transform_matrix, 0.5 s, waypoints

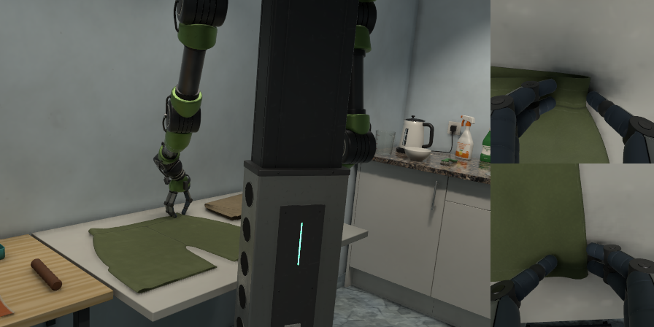R 265 -143 17, 0 1 -100, 47 -88 -1, 34, tips 0 -27 145, 12 25 147, -12 25 147. L 591 160 18, 0 1 -100, 47 -88 -1, 35, tips 0 26 145, 12 -26 146, -12 -27 146. Base. Camera -1245 526 605, 93 -32 -20, -31 -95 6
right matrix: 0.881 0.474 -0.002 0.265 0.474 -0.881 0.010 -0.143 0.003 -0.009 -1.000 0.017; gripper: 0.034; thumb: 0.000 -0.027 0.145; index: 0.012 0.025 0.147; middle: -0.012 0.025 0.147
left matrix: 0.881 0.473 -0.001 0.591 0.473 -0.881 0.006 0.160 0.002 -0.006 -1.000 0.018; gripper: 0.035; thumb: 0.000 0.026 0.145; index: 0.012 -0.026 0.146; middle: -0.012 -0.027 0.146
base: 0.000 0.000 0.000

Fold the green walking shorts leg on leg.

right matrix: 0.881 0.473 0.000 0.263 0.473 -0.881 0.003 -0.139 0.001 -0.002 -1.000 0.015; gripper: 0.019; thumb: 0.000 -0.021 0.145; index: 0.012 0.016 0.147; middle: -0.012 0.016 0.147
left matrix: 0.882 0.472 0.002 0.587 0.472 -0.882 -0.001 0.164 0.001 0.002 -1.000 0.015; gripper: 0.020; thumb: 0.000 0.016 0.145; index: 0.012 -0.020 0.147; middle: -0.012 -0.020 0.147
